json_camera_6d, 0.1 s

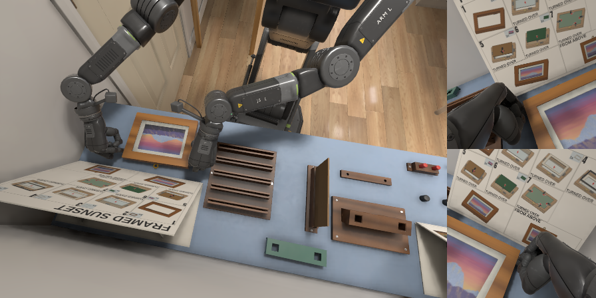R -337 5 702, 30 37 88, -14 93 -35, 0, tips 21 43 80, 18 45 124, 6 44 74, -10 40 66, -22 39 60. L -103 40 692, -30 30 90, 13 -93 35, 0, tips 21 -44 80, 17 -48 124, 6 -44 74, -10 -40 67, -23 -39 60. Base. Camera 1446, 1 -35 -94
{"right": {"position": [-0.337, 0.005, 0.702], "rotation": [0.945, 0.020, -0.326, -0.140, 0.928, -0.347], "gripper": 0.000, "thumb": [0.021, 0.043, 0.080], "index": [0.018, 0.045, 0.124], "middle": [0.006, 0.044, 0.074], "ring": [-0.010, 0.040, 0.066], "little": [-0.022, 0.039, 0.060]}, "left": {"position": [-0.103, 0.040, 0.692], "rotation": [-0.943, -0.225, -0.244, 0.131, -0.928, 0.350], "gripper": 0.000, "thumb": [0.021, -0.044, 0.080], "index": [0.017, -0.048, 0.124], "middle": [0.006, -0.044, 0.074], "ring": [-0.010, -0.040, 0.067], "little": [-0.023, -0.039, 0.060]}, "base": [0.000, 0.000, 0.000]}

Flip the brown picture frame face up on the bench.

{"right": {"position": [-0.333, 0.007, 0.701], "rotation": [0.944, 0.014, -0.330, -0.135, 0.928, -0.346], "gripper": 0.000, "thumb": [0.021, 0.044, 0.080], "index": [0.018, 0.047, 0.124], "middle": [0.006, 0.043, 0.074], "ring": [-0.010, 0.040, 0.067], "little": [-0.022, 0.039, 0.060]}, "left": {"position": [-0.106, 0.036, 0.692], "rotation": [-0.940, -0.232, -0.249, 0.137, -0.927, 0.348], "gripper": 0.000, "thumb": [0.022, -0.044, 0.081], "index": [0.017, -0.047, 0.124], "middle": [0.006, -0.044, 0.074], "ring": [-0.010, -0.040, 0.067], "little": [-0.023, -0.039, 0.060]}, "base": [0.000, 0.000, 0.000]}
